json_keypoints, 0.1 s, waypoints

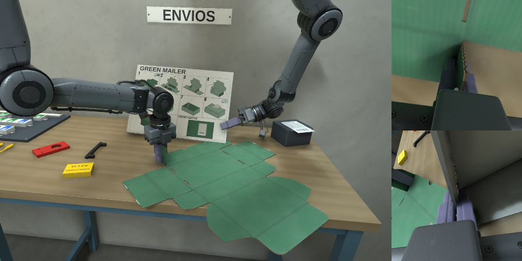R 335 -365 66, 30 87 -39, 75 -46 -47, 7. L 247 -77 18, 7 -1 -100, -25 97 -2, 7. Base. Camera -491 109 435, 85 -36 -38, -38 -92 3
{"right": {"points": [299.6, -470.2, 112.1, 324.8, -359.1, 72.1, 345.2, -371.6, 59.4]}, "left": {"points": [239.0, -76.3, 138.1, 243.8, -64.3, 18.0, 250.3, -90.0, 18.6]}, "base": [0.0, 0.0, 0.000]}

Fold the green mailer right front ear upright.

{"right": {"points": [296.7, -476.2, 110.5, 326.0, -367.8, 66.8, 341.3, -377.6, 57.5]}, "left": {"points": [241.2, -69.9, 132.3, 245.2, -57.7, 12.6, 250.5, -77.2, 12.5]}, "base": [0.0, 0.1, 0.000]}
